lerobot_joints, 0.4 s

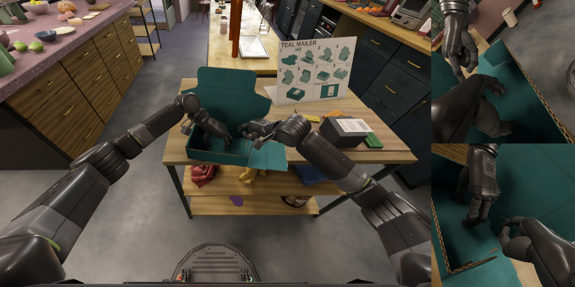R joints 40 40 -44 109 39 -63 20, 512 -142 900, 17 6 -98, 86 47 17, 0, tips 33 78 94, 29 109 121, 6 40 64, -10 38 59, -22 38 55. L joints 63 15 -62 66 87 -74 -59, 509 -6 867, 0 0 -100, 14 99 0, 58, tips 16 -11 124, 24 -84 126, 7 -84 125, -10 -40 65, -21 -39 59. Torso joints 312. Base. Head 0 49. Camera 81 -1 1399, 64 0 -77, 0 -100 0
{"right_j1.pos": 39.7, "right_j2.pos": 39.7, "right_j3.pos": -43.5, "right_j4.pos": 109.4, "right_j5.pos": 38.5, "right_j6.pos": -63.4, "right_j7.pos": 20.5, "right_grip.pos": 0, "right_thumb_x.pos": 32.6, "right_thumb_y.pos": 77.6, "right_thumb_z.pos": 94.2, "right_index_x.pos": 28.8, "right_index_y.pos": 109.1, "right_index_z.pos": 121.4, "right_middle_x.pos": 5.7, "right_middle_y.pos": 39.9, "right_middle_z.pos": 63.8, "right_ring_x.pos": -10.2, "right_ring_y.pos": 37.9, "right_ring_z.pos": 59.1, "right_little_x.pos": -22.3, "right_little_y.pos": 37.7, "right_little_z.pos": 54.7, "left_j1.pos": 62.8, "left_j2.pos": 14.6, "left_j3.pos": -61.7, "left_j4.pos": 65.7, "left_j5.pos": 87.3, "left_j6.pos": -74.3, "left_j7.pos": -58.6, "left_grip.pos": 60, "left_thumb_x.pos": 15.6, "left_thumb_y.pos": -11.2, "left_thumb_z.pos": 124.3, "left_index_x.pos": 24.3, "left_index_y.pos": -83.7, "left_index_z.pos": 125.5, "left_middle_x.pos": 6.6, "left_middle_y.pos": -83.8, "left_middle_z.pos": 125.0, "left_ring_x.pos": -9.7, "left_ring_y.pos": -40.5, "left_ring_z.pos": 64.7, "left_little_x.pos": -20.9, "left_little_y.pos": -39.2, "left_little_z.pos": 58.5, "t1.pos": 312.3, "forward.pos": 0.0, "left.pos": 0.0, "turn_left.pos": 0.0, "pan.pos": 0.0, "tilt.pos": 48.7}

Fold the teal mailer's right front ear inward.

{"right_j1.pos": 44.4, "right_j2.pos": 45.8, "right_j3.pos": -41.0, "right_j4.pos": 108.6, "right_j5.pos": 59.0, "right_j6.pos": -70.4, "right_j7.pos": 11.6, "right_grip.pos": 0, "right_thumb_x.pos": 32.5, "right_thumb_y.pos": 77.6, "right_thumb_z.pos": 94.1, "right_index_x.pos": 29.0, "right_index_y.pos": 110.5, "right_index_z.pos": 120.8, "right_middle_x.pos": 5.7, "right_middle_y.pos": 40.0, "right_middle_z.pos": 63.7, "right_ring_x.pos": -10.2, "right_ring_y.pos": 37.9, "right_ring_z.pos": 59.0, "right_little_x.pos": -22.1, "right_little_y.pos": 37.7, "right_little_z.pos": 54.6, "left_j1.pos": 62.4, "left_j2.pos": 14.5, "left_j3.pos": -62.4, "left_j4.pos": 65.4, "left_j5.pos": 86.5, "left_j6.pos": -73.9, "left_j7.pos": -58.6, "left_grip.pos": 63, "left_thumb_x.pos": 15.4, "left_thumb_y.pos": -9.4, "left_thumb_z.pos": 124.4, "left_index_x.pos": 23.9, "left_index_y.pos": -84.2, "left_index_z.pos": 125.1, "left_middle_x.pos": 6.5, "left_middle_y.pos": -85.2, "left_middle_z.pos": 125.5, "left_ring_x.pos": -9.7, "left_ring_y.pos": -40.5, "left_ring_z.pos": 64.0, "left_little_x.pos": -20.6, "left_little_y.pos": -39.2, "left_little_z.pos": 58.7, "t1.pos": 312.0, "forward.pos": 0.0, "left.pos": -0.1, "turn_left.pos": 0.0, "pan.pos": 0.1, "tilt.pos": 48.6}
